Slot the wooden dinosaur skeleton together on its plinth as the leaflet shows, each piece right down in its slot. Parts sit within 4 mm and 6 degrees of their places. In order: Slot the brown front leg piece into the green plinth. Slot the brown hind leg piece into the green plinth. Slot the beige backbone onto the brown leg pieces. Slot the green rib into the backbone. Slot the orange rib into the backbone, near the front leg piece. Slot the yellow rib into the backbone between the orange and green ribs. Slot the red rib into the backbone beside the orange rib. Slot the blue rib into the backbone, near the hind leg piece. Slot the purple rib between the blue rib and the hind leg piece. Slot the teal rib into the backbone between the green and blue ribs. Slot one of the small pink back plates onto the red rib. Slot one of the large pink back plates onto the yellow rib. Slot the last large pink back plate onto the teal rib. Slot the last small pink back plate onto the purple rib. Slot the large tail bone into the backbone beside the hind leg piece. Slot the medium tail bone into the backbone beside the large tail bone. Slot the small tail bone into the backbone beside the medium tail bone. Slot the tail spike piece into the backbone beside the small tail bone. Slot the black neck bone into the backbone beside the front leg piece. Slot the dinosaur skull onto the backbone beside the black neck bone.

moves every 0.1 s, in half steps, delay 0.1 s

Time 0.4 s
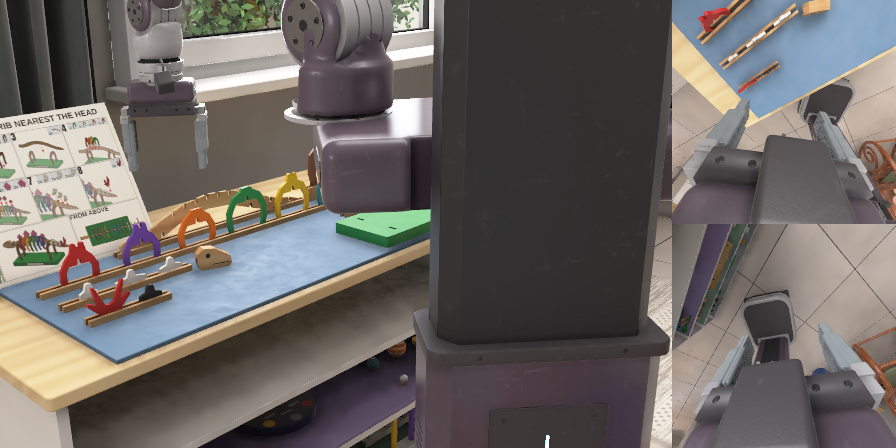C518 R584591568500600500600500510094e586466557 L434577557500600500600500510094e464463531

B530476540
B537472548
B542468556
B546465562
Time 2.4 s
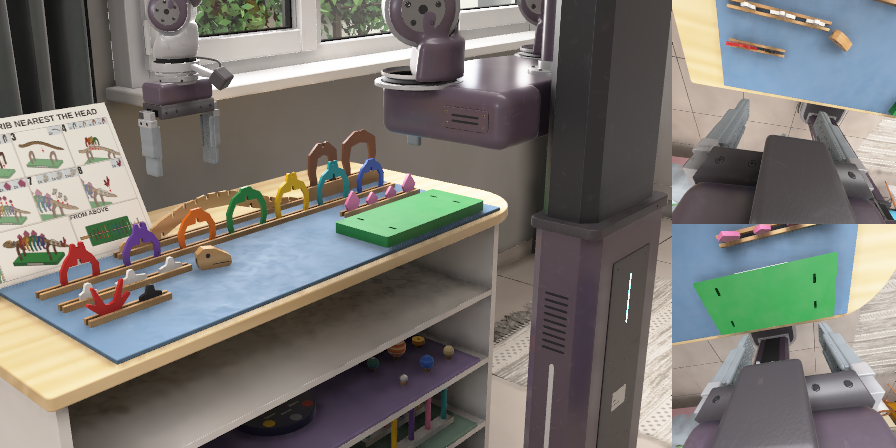C518 R545592663500600500568500573094e553466656 L440577556500600500568501573094e480463556

hold
hold
hold
hold
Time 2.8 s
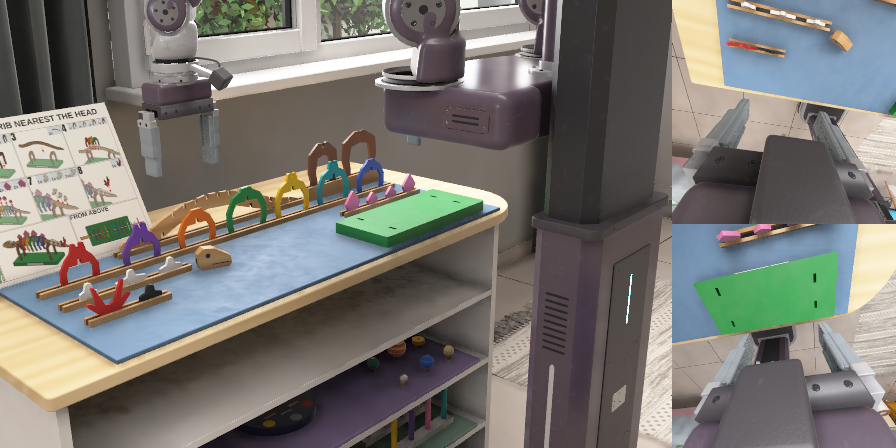C518 R545592663500600500568500573094e553466656 L440577556500600500568500573094e480463556

hold
R492480507500492500460e500484500 L511480491500496500500e502500499
R479462520500482500460 L523464479500490500500e532476488
R455462538500462500460e510484494 L545458459500482500500e548464478
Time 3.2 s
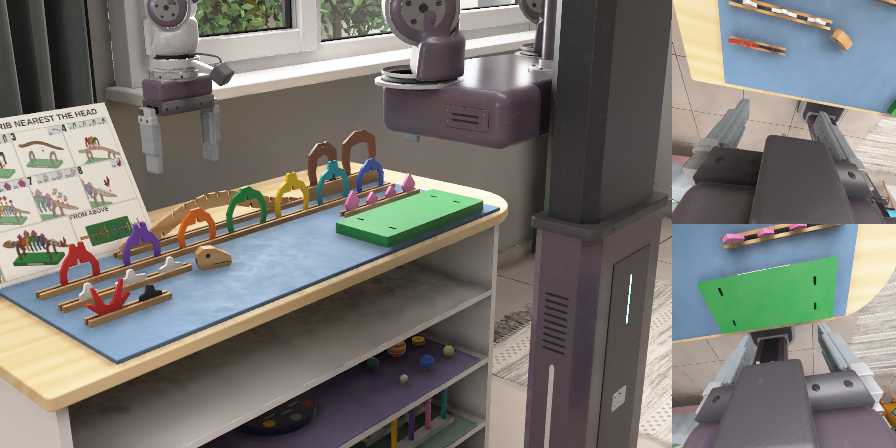C518 R543589664500600500565500576076e554464656 L441575554500600500566500575094e481462555

R430468558500442500460 L568458438500472500500
R414478570500432500467 L579466425500466500500
R405490575502426499500 L584476419499464498500
R402498577503424501500 L584488422499464498500
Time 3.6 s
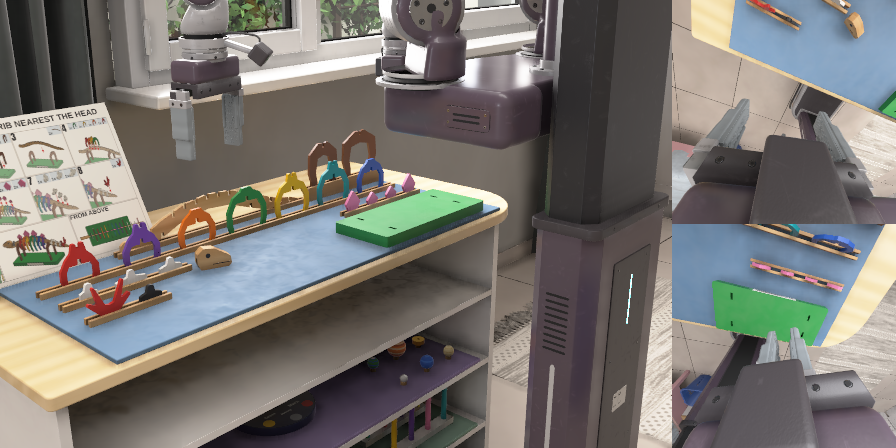C518 R527583678500600500526500597019e553464657 L456567540499600500549500587094e493454549

R402506577501424502500 L578498428499466498500
R405514578501424502500 L563510441498474497500
R406520577502424503500 L548518455498480497500
R412528571502430503500 L528520474499488498500
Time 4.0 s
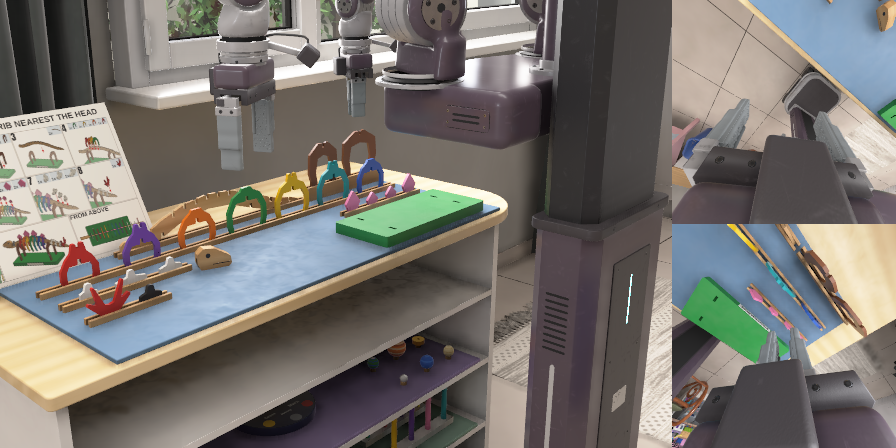C518 R505585695500600500467500595019e543475665 L470568526499600501528500596094e502451542

R420534562504438502500 L514518489
R438538549504452502500 L507510496499498498500
R458540535502466503500
R479534520502480503500
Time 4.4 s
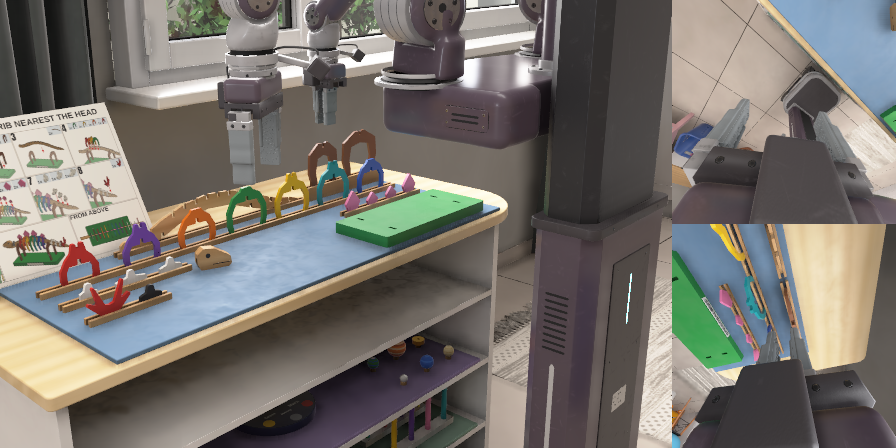C518 R489592708500600501431500572019e535495671 L473571523500600500524500597094e501453539

R492524507502492503500
R498512501
hold
hold
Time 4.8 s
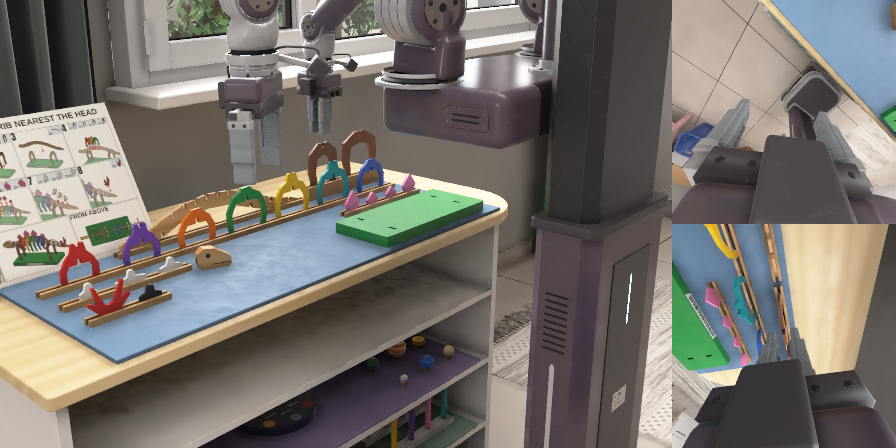C518 R487597710499600501426498568019e533502673 L473571523500600500524500597094e501453539

hold
hold
R504498500 L504496500
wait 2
R503498501 L504498500
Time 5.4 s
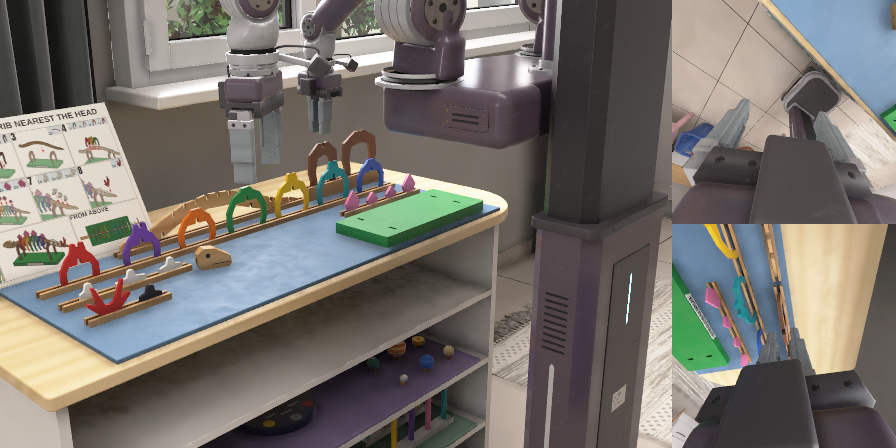C518 R487597709499600501427498568019e533502673 L473571523500600500524500597094e502453539

hold
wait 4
R504508500
R507518500
R509522499
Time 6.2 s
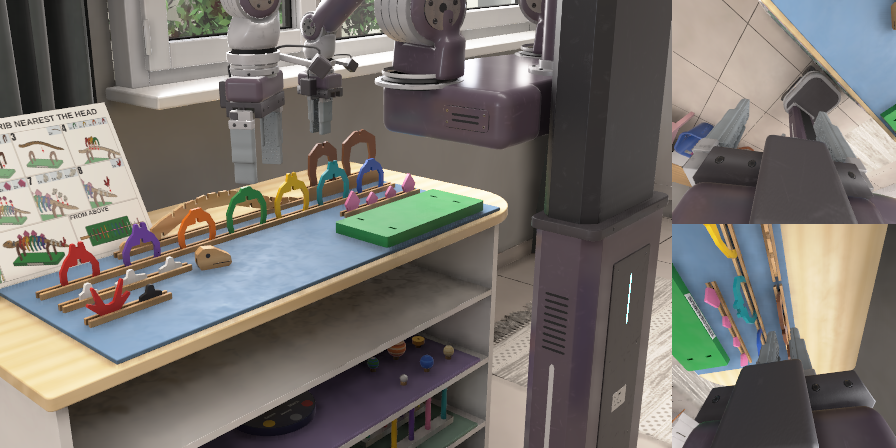C518 R487598710499600501427498568019e533502673 L473571523500600500524500597094e502453539

R509522499
R506522499498502501500
R503522501
R501522502
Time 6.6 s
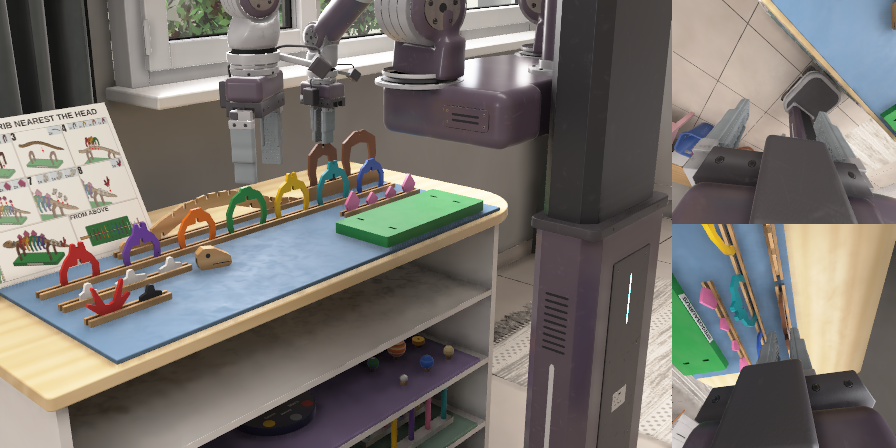C518 R488603709499600501427498568019e533505674 L473571523500600500524500597094e502453539

R503522501
R502514499
R502510499
hold
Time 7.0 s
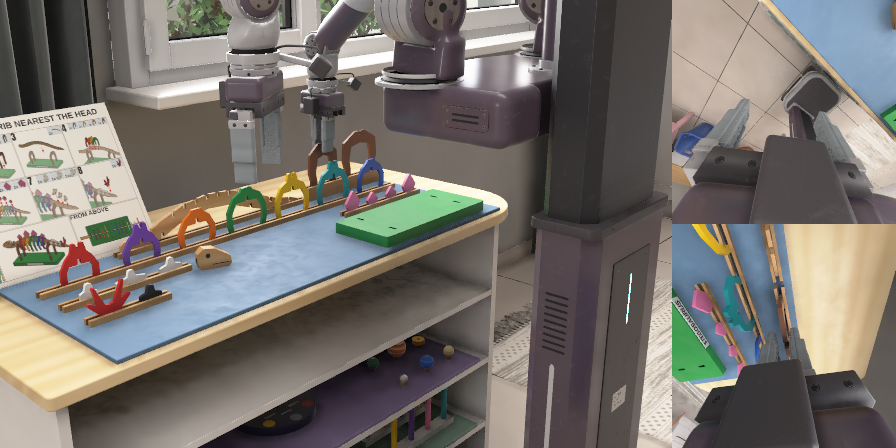C518 R488608710498600501427498569019e532509674 L473571523500600500524500597094e502453539

hold
hold
hold
R503498501500500500481
hold
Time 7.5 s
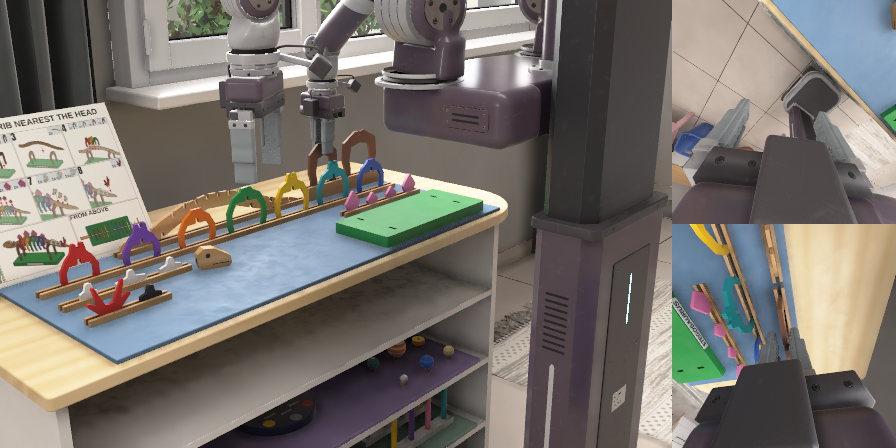C518 R488608710498600501427498569019e532510674 L473571523500600500524500597094e502453539

hold
hold
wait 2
R502478499
R503456498
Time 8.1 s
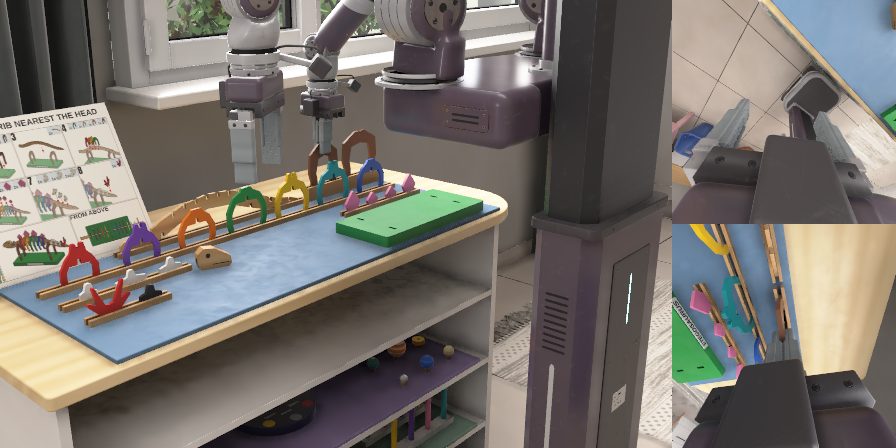C518 R488608710498600501427498569006e532510674 L473571523500600500524500597094e502453539

R510434497500502500500
R517422494500510500500
R544424483499528498500
R570434472499546498500
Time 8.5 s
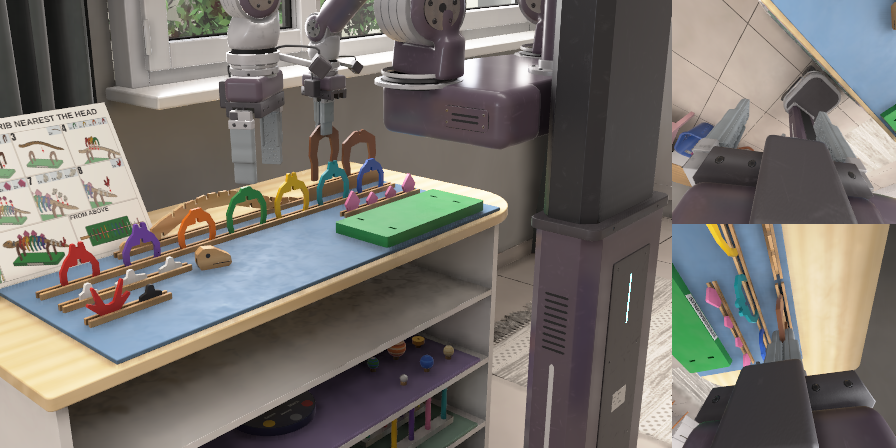C518 R489596709498600501430497571006e534498673 L473571523500600500524500597094e502453539

R591448464499558498500
R602462460496566498500
R607476457496572498500
R609488456498574497500
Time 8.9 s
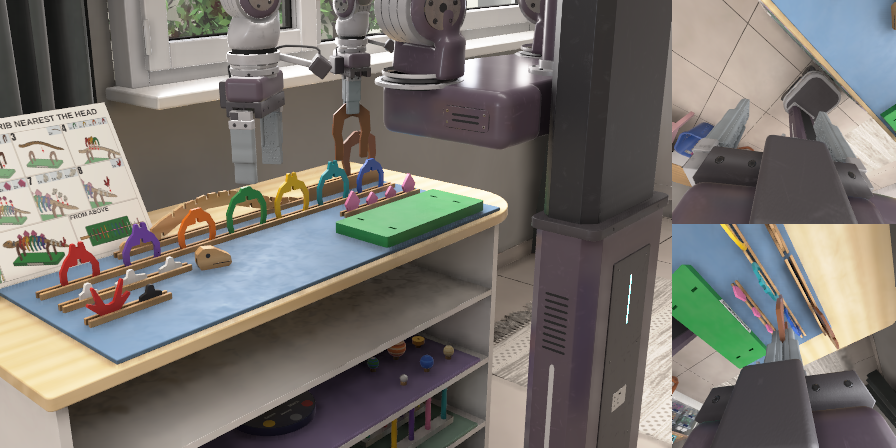C518 R507584702498600502465498594006e545477668 L473571523500600500524500597094e502453539

R611498456498572497500
R611506456496572498500
R609518456497572499500
R605528458499570498500
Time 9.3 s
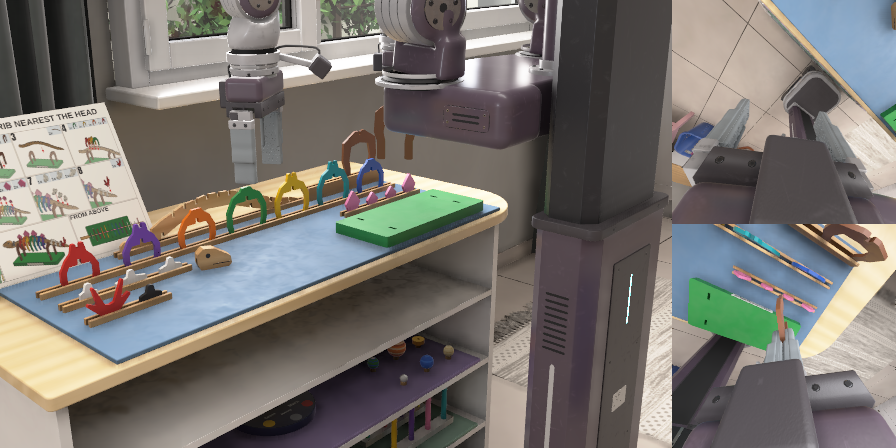C518 R531583692499600501519499598006e556467665 L473571523500600500524500597094e502453539

R592540463499562498500
R575548469499550498500
R552552478499534498500
R531548486500520500500
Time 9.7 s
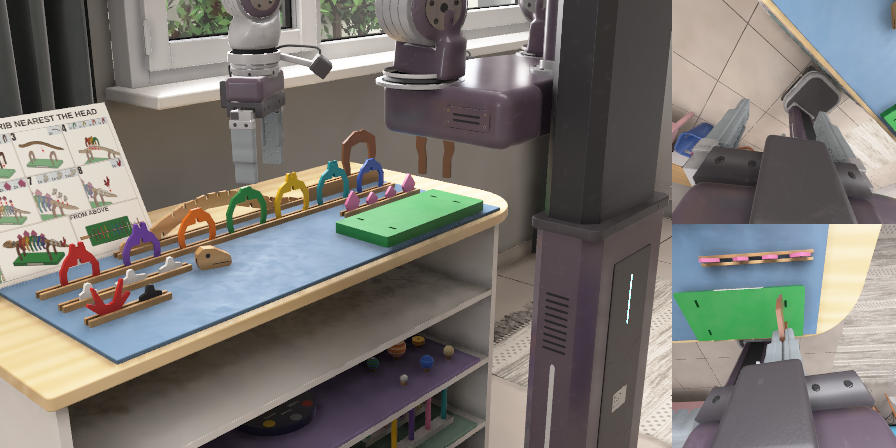C518 R551592684500600501561500579006e562468668 L473571523500600500524500597094e502453539

R513536495500508500500e487528529 Le501500502
R506522499e490518518
R503510501 Le500500500
hold
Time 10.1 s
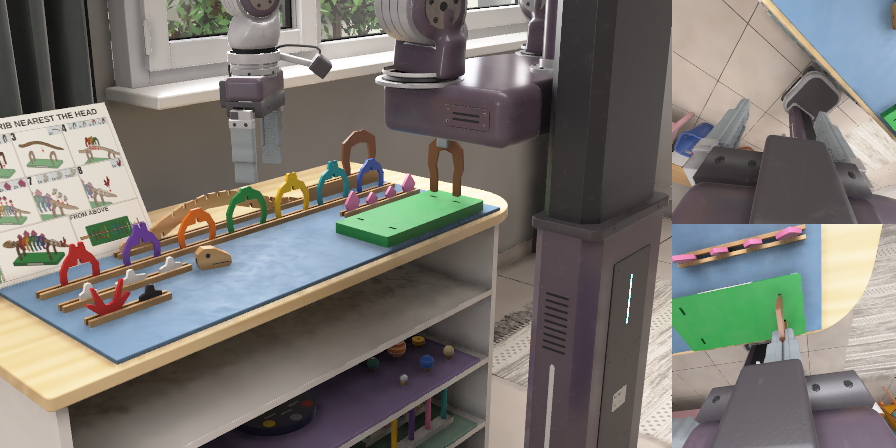C518 R555600682500600500568500573006e560474673 L473571523500600500524500597094e502453540

hold
hold
hold
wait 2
Re504500495
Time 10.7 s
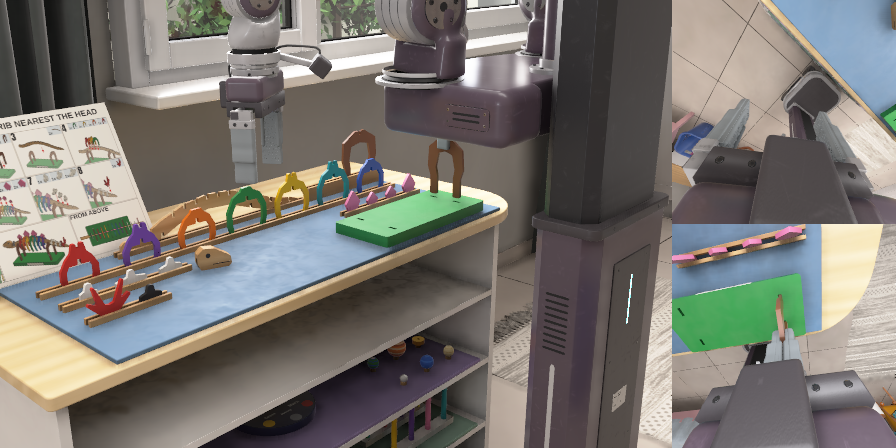C518 R555600682500600500568500573006e560474673 L473571523500600500524500597094e502453540

Re513504483 Le497498499
Re520506472 Le494496494
hold
R502496499
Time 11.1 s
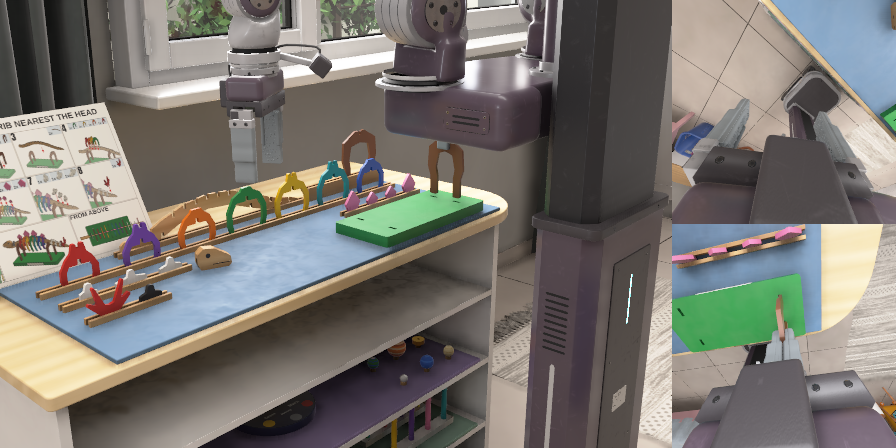C518 R555600682500600500568500573006e562475670 L473571523500600500524500597094e502452539

hold
hold
hold
hold
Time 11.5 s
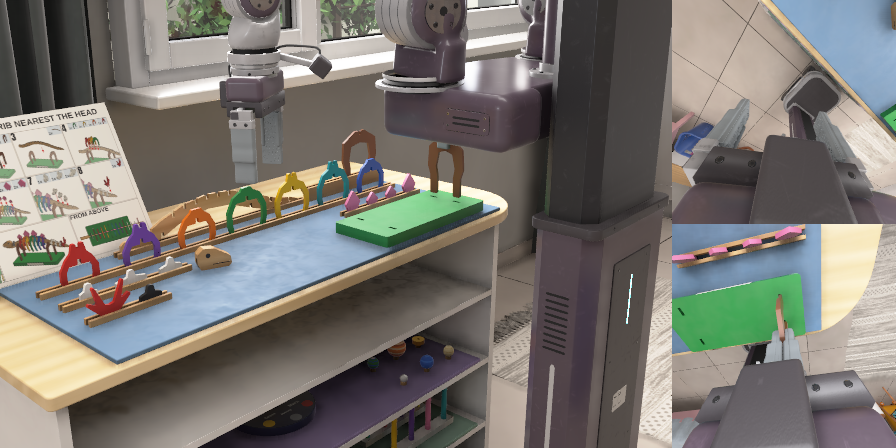C518 R555600682500600500568500573006e563475669 L473571523500600500524500597094e501452539

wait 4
R502498499
Re513504483 Le499500498
hold
hold
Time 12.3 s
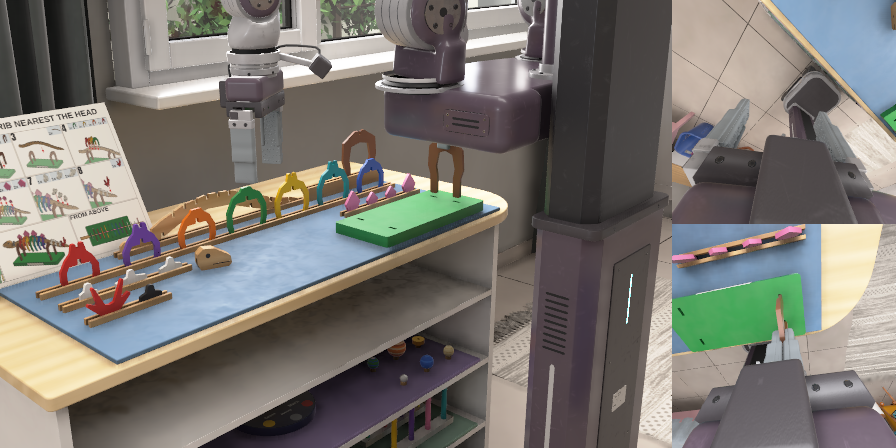C518 R555600682500600500568500573006e564476668 L473571523500600500524500597094e501452539

hold
hold
hold
R502498499
hold
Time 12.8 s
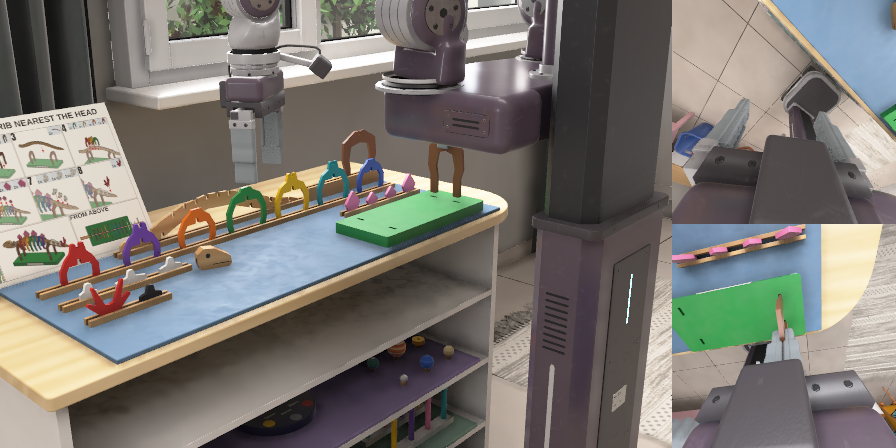C518 R555600682500600500568500573006e564476667 L473571523500600500524500597094e501452539

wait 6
R502500499
R502506496504502500500
R500508493506502499500
R496508493507500496500
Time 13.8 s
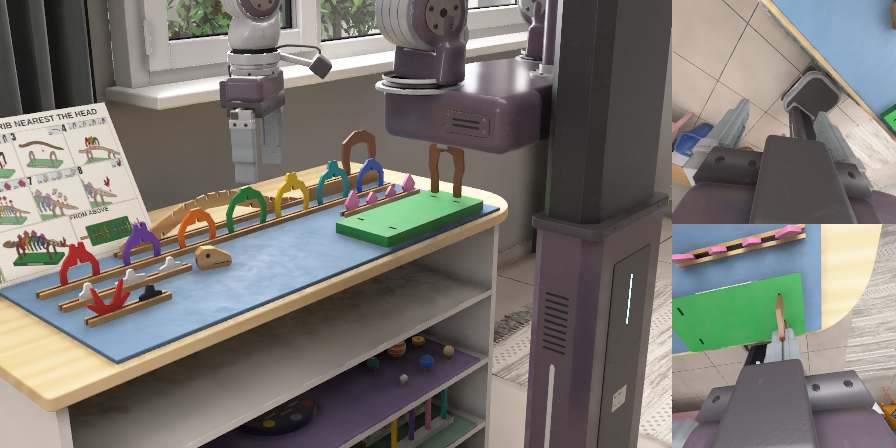C518 R555601681500600501569499573006e564476667 L473571523500600500524500597094e501452539

R496506493508498493500
R497504495508498493500
R498504497
R502504499502500499500
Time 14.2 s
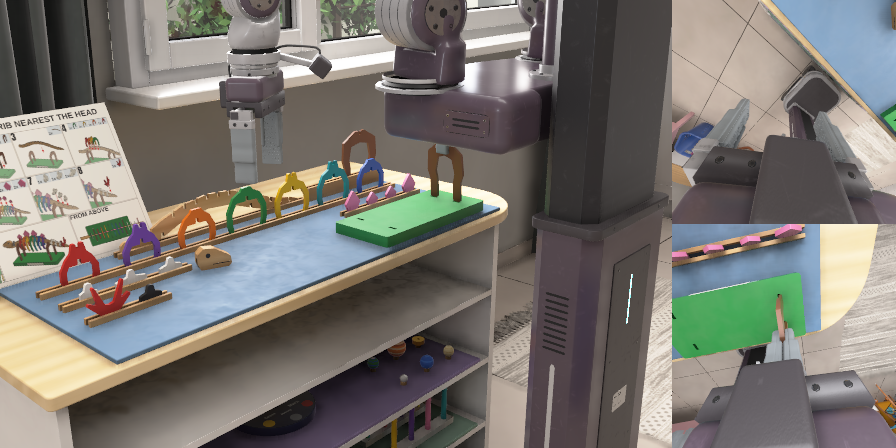C518 R554602680505600507568492573006e564479660 L473571523500600500524500597094e501452539

R502502499
R500502500
R499502498
R498502497
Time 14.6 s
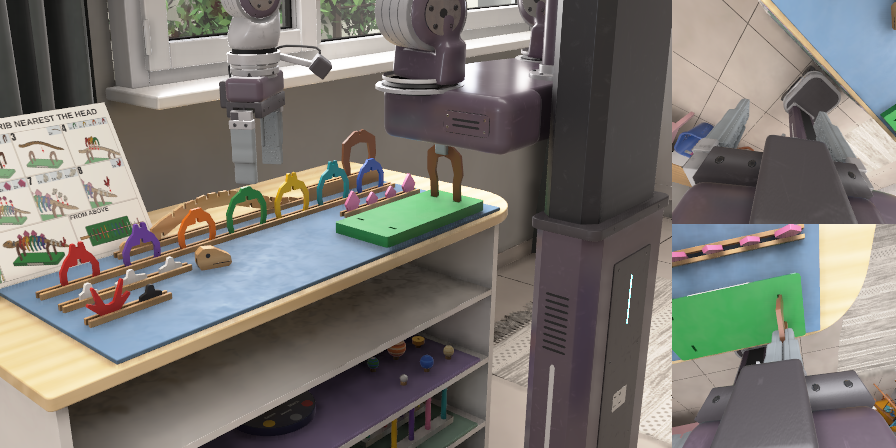C518 R553603679506600508568491573006e564480659 L473571523500600500524500597094e501452539

R497502495
R497502495
hold
hold
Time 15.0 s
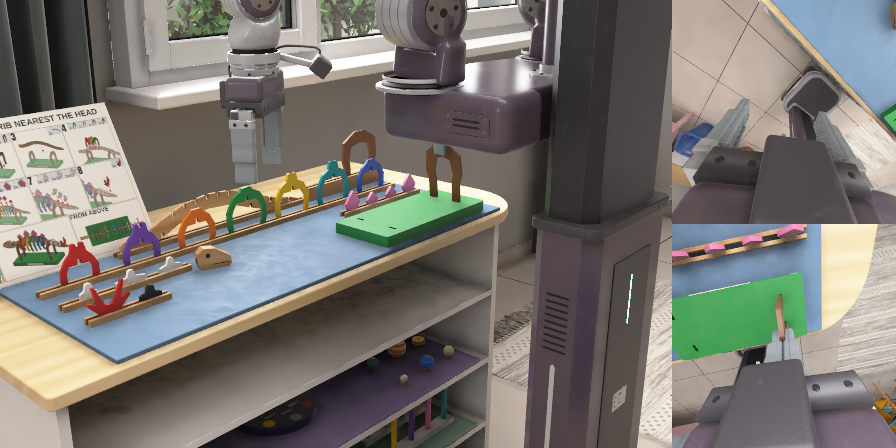C518 R553603679506600508568490573006e564480658 L473571523500600500524500597094e501452539

R499502498498502501500
R499502498498504501500
R502502499499504503500
R503502501498502504500
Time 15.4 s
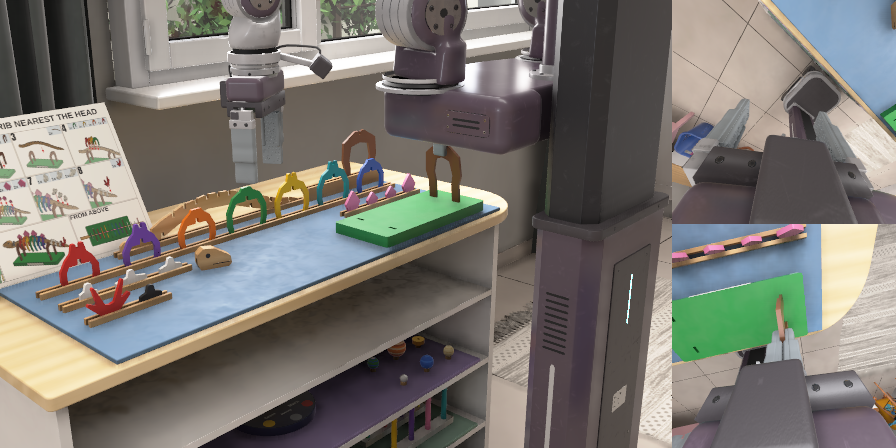C518 R552603679506600508569490572006e564480658 L473571523500600500524500597094e501452539

R507502503494502506500
R509502507491500508500
R510502508491498508500
R510502508494498506500
